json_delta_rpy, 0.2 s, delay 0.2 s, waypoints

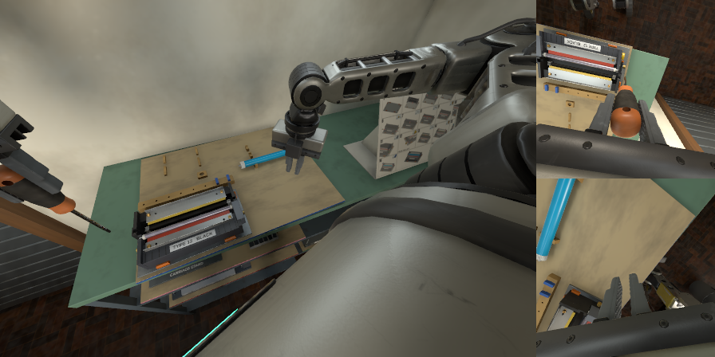R 311 -293 149, 1 0 -100, -86 -50 -1, 13. L 428 132 287, -1 0 -100, 27 96 0, 33. Base. Head -38 51. Camera 100 -46 498, 50 -38 -78, -61 -79 0

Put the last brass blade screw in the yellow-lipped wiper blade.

{"right": {"position": {"x": -0.1, "y": 0.7, "z": 1.0}}, "left": {"position": {"x": 33.5, "y": -38.4, "z": -20.0}, "rotation": {"roll": 0.3, "pitch": -0.3, "yaw": 51.9}, "grip": 0.00}, "head": {"pan": 0.5, "tilt": -0.1}}
